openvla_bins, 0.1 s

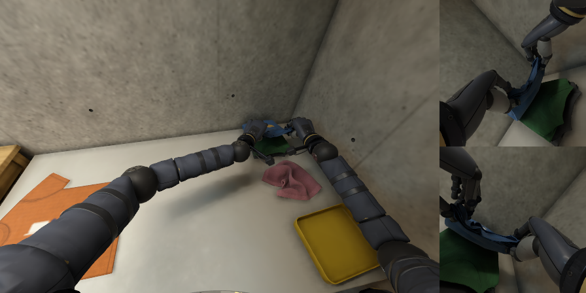R 303 -76 756, -9 2 100, -11 -99 1, 2, tips 16 33 125, 22 51 126, 6 50 126, -13 47 121, -28 88 110. L 177 -58 740, 26 6 96, -46 89 7, 3, tips 17 -35 125, 21 -54 127, 9 -52 126, -13 -47 121, -28 -49 109. Base. Head 0 49. Camera 646, 0 -66 -75

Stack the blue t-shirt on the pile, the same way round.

129 136 130 131 127 129 0 128 128 128 128 128 128 128 128 128 128 128 128 128 128 128 129 136 130 130 129 127 0 128 128 128 128 128 128 128 128 128 128 128 128 128 128 128 128 128 128 128 128
